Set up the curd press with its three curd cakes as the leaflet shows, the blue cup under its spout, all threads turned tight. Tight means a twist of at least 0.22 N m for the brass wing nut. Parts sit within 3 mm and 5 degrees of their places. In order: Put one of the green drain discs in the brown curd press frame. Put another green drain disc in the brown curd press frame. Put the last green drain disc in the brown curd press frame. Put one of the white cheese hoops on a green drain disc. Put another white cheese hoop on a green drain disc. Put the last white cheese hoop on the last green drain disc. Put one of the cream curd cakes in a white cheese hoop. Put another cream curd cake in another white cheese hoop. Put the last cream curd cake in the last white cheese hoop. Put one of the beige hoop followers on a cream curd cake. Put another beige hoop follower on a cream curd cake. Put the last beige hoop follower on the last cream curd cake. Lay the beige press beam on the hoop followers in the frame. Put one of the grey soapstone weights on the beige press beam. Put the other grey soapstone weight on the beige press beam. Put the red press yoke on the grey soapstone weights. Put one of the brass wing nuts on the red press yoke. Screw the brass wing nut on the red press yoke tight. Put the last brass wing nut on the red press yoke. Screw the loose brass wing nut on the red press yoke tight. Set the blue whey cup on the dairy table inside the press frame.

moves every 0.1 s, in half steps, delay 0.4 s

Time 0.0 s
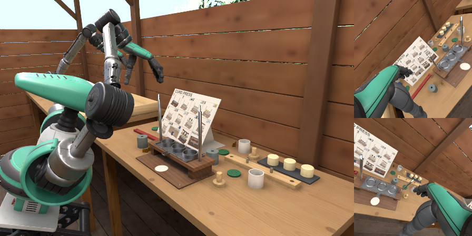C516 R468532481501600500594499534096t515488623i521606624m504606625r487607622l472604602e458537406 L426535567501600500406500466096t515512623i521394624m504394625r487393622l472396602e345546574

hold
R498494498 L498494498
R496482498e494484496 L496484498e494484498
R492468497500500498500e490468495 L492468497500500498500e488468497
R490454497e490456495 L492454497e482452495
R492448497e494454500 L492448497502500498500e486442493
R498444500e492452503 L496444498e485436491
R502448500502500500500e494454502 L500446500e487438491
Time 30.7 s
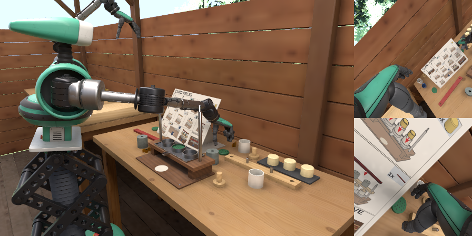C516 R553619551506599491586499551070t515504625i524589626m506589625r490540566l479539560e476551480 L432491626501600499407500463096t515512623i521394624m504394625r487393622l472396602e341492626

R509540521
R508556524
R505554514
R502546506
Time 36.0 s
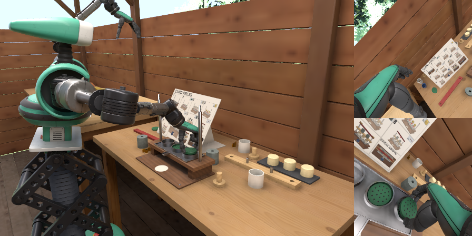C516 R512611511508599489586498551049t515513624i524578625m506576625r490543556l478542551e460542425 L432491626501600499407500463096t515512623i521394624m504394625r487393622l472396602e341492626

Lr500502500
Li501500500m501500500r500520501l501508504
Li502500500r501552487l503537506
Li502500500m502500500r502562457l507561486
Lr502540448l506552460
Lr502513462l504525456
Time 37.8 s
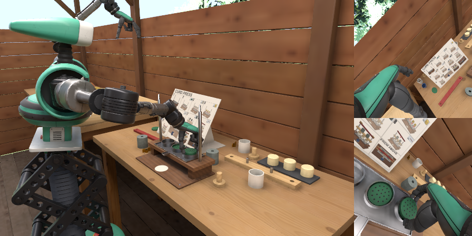C516 R512611511508599489586498551054t515511624i524580626m506578626r490543556l478542551e460542425 L432491626501600499407500463096t515512623i523394624m506394625r490460567l478461560e341492626

Rr500497504l501498504
Rr500498503l501499503
Rr500499503
Rr500500502l500500502
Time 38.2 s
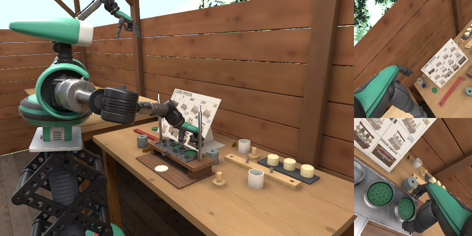C516 R512611511508599489586498551068t515505625i524588626m506588626r490541560l478540554e460542425 L432491626501600499407500463096t515512623i523394624m506394625r490460566l478461560e341492626

R498496498r500500502
R491480493r500501502l500500501
R481464481500502500500
R463462462502506500500
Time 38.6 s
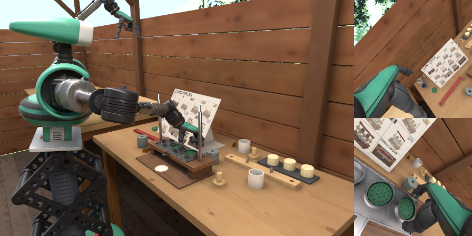C516 R512611511508599489586498551069t515505624i524588626m506589626r490539564l479539558e460542425 L432491626501600499407500463096t515512623i523394624m506394625r490460566l478461560e341492626

R446472443502512502500
R441484424504518504500
R450490413504522504500l500500501
R486490405506524504500
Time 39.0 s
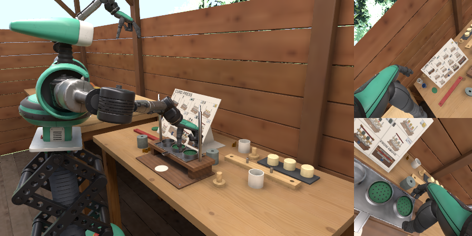C516 R509606507508599490587498550069t515505624i524588626m506589626r490540566l479539559e456541420 L432491626501600499407500463096t515512623i523394624m506394625r490460566l478461560e341492626

R524486402506528506500
R560486406506532506500
R579486415506536504500
R589484422506536502500
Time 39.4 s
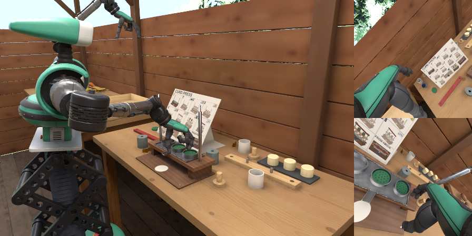C516 R499603493506599492592497539069t515505624i524588626m506589626r490540566l479539560e443541410 L432491626501600499407500463096t515512623i523394624m506394625r490460566l478461560e341492626

R591484426506534502500
R592486434506528500500
R586488442504520500500
R567498457
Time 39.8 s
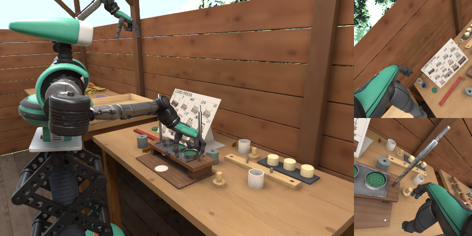C516 R513600473501600497599499514069t515505624i524588626m506589626r490540566l479539560e434541405 L432491626501600499407500463096t515512623i523394624m506394625r490460566l478461560e341492626

R546506471500504498500
R523508486
hold
hold
